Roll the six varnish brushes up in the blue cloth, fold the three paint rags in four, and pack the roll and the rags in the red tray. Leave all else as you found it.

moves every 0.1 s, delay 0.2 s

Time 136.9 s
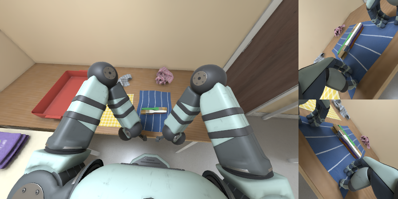C555 R528656302500600500498500600017t513524605i517554606m503554605r489553602e542550300 L482656306500600500481500402017t512476604i517446606m503447605r489447602e462554310 E505555

R500502500t500505500i500493500m500495500r500495500 L500502501t500495500i500507500m500505500r500506500
R500502500t500505500i500493500m500495500r500495500 L500502501t500495500i500507500m500505500r500506500
Rt500505500i500492499m500495500r500495500 L500501500t500494500i500508499m500506500r500506500
Rt500505500i500492498m500494500r500494500 Lt500494500i500508498m500506500r500506499
R500501498t500506500m500494500r500494500 L500502499t500493499m500506499
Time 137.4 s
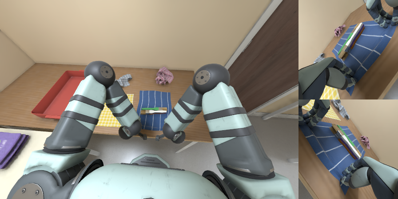C555 R528656304500600501498499600003t513531605i518546607m503546606r489546602e544549300 L482656307500600500481500402004t512471605i517454606m503454606r489456603e460554311 E505555

Rt500502500i500496499m500496500 Lt501492497m500502498
Rt501514495i499491497m500496498 L500502499t502480492i499512495m501505497
Rt502526489i498486494m501493496 Lt504470486i498517492m501507496
Rt504532483i497482490m501490494 L500501499t504469484i496518491m501508496
Rt504530484i497484491 Lt504470485i494515492
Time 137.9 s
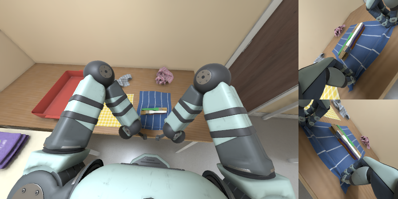C555 R528655304500600500498500600000t513533606i518541605m503541606r489539602e544549300 L482656307500600500481500402000t512468605i520459605m503460604r489462602e460554311 E505555

R500502499i498485492 Li496518491
Li497518491
hold
R500502499
hold
R500500499 L500499500
R500495500499500500500 L500495500499500501500
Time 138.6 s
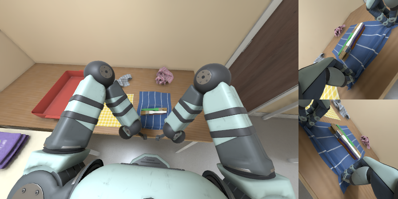C555 R528656304500600500498500600000t513535605i518539604m505541606r489539602e544549300 L482656307500600500481500402000t510465604i519458605m502460605r489462602e460554311 E505555

R500489502498500500500 L500491501498500501500
R500485502498500500500m499490494 L500487502497500501500
R500484503497500500500 L501486502497500501500t505480489
R500484505496500500500 L501486503497500500500
R501483507496500500500 L501486505496500500500
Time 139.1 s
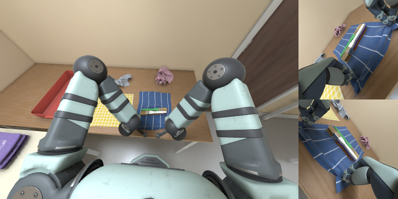C555 R528651304500600497498503600000t513535605i518539604m505541606r489539602e549544298 L482652308499600497482497402000t511457602i518462604m502461605r489462602e455549309 E505555

R500483509494500500500 L501486507494500501500t502506502i500497501m501498500r500496500
R500483511493500500500 L501486509493500502500i500496501
R501484513493500500500 L501487511493500502500t502504502i500498501
R501486514492500500500 L502488511492500501500t503487494i499509496m501504498
R501488514491500500500 L501490512492500501500t502495497i500505498m500502499
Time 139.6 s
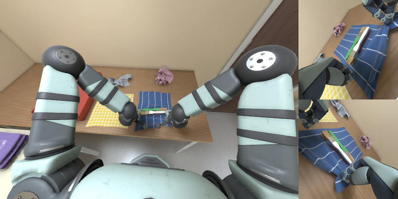C555 R528642310500599486498514599000t513535605i518539604m506542606r489539602e562534293 L483644312497599487482486403000t511459602i518459605m503459605r489459602e443540307 E505555

R501490515491500500500 L501492513492500501500t500503500i499500500m500500501
R501491515492499500500 L501493512491500502500t500506501i499497501
R501493514492500500500 L502494512491500502500t500502500i500499500m501500500
R501494514492500500500 L502495512492500502500t500502500
R501496514492500500500 L501496511492500501500
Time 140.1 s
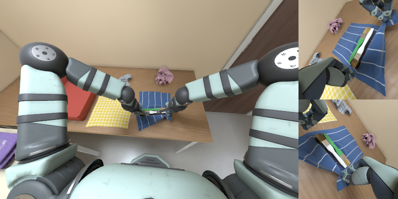C555 R529636318501596470497530595000t513535605i518539604m506542606r489539602e570530289 L483640319494595471482470406000t511460602i519459605m503459605r489458602e435537304 E505555

R501498513493500500500 L500498510493500501500t499502500m499500500
R501498510494500500500 L500499508495500501500
R501499505 L501499504497500501500
Li501499501
hold
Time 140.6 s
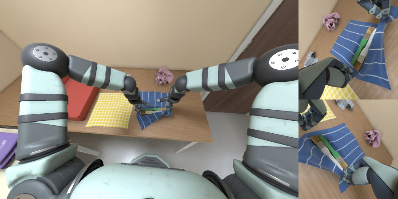C555 R529634324500591458498542591000t512536605i518539604m506542606r489539602e570532290 L484638324492591459483458411000t511460601i519459605m502459605r489458602e435538304 E505555

Lt499502500
R500499499
L500500498501501499500t499503501i501499501m500499501r500499500
R500499497501500499500 L500500492503504499500t498511502i501493502m499492502r500493501
R499499495502500499500 L501500487505508498500t498522502i502482503m500481502r500484501e493502499
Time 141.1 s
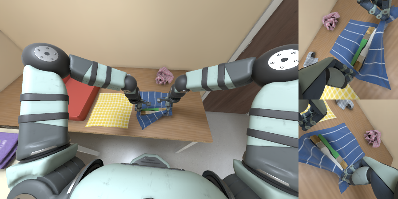C555 R529634324500591458498542591000t512536605i518539604m506542606r489539602e570532291 L484638324492591458483458411000t511460601i520459605m502460605r489458602e435538304 E505555

R499499494502500500500 L502500485506510497500t498526502i500476502m499477502r500481500
R499500494502500500500 L502502484506510497500t500519501i499481500m501487499r501487500
R500500495503500500500 L503502484506511497500t501510500m501491498r500491499
R500500494503500500500 L504503485507511497500t502503500i498492498m501496499
R499500494502500500500 L505504486508512497500i498498498r500497500
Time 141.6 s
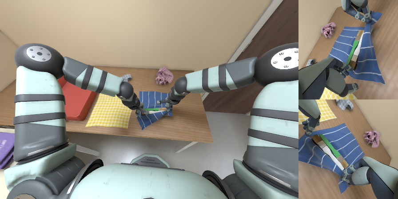C555 R529634322501592461498539592000t512536605i518539604m506542606r489539602e570531290 L485639318490595469467467411035t510486603i521437608m502438606r490439602e432538304 E505555

R499500494503500500500 L505504486508513497500
R499501493503500500500 L505504488507513497500t501499501i499502499
R499501493503500500500 L506505489506513496500
R499501494503500500500 L507506491506513496500
R499501494503500500500e502503502 L507507493505513496500t501499501m501500500
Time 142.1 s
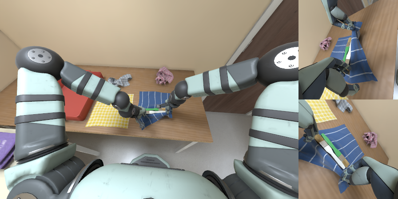C555 R529635320501594466498534594000t512536605i518539604m506542606r489539602e570530289 L487641311490598485445482419040t511487604i518435606m503435606r489435602e430540304 E505555

R500502494503500500500 L507507493504513496500
R500502494503500500500 L507508493504513496500
R500502494503500500500 L508508494504512496500
R499502495 L508507495504511496500
R499503495502500500500 L508507497503510496500
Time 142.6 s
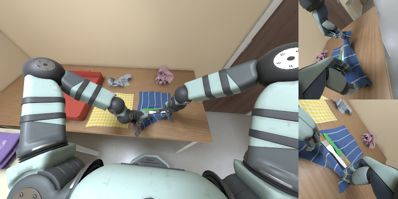C555 R528636317501596471498529596000t512536605i518539604m506542606r489539602e570531290 L491646308495600495425493434038t512486605i518435606m504435606r489435602e424548306 E505555

R500502496502500500500 L507506498503509497500
L503503498
hold
R500499498
hold
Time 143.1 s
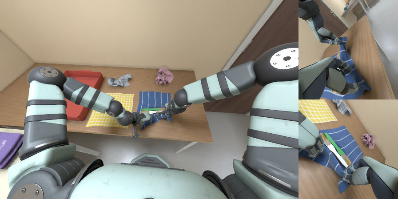C555 R528637316501596474498526596000t512536605i518539604m506542606r489539602e569531290 L495649307500600500417500445038t512486605i518435606m504435606r489435602e419556306 E505555

R500500499 L500501499
L500503500e496507500
L500505500e498509501
L500507499
L501507499
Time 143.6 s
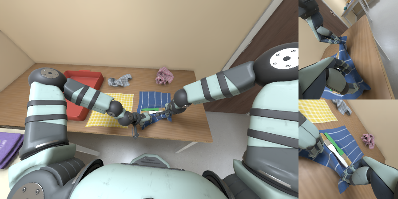C555 R528637315501596474498526596000t512536605i518539604m506542606r489539602e569531290 L495650307500600500417500445038t512486605i518435606m504435606r489435602e419557306 E505555

L501507500
L500507500
L500507499
L500506499499500500500
hold
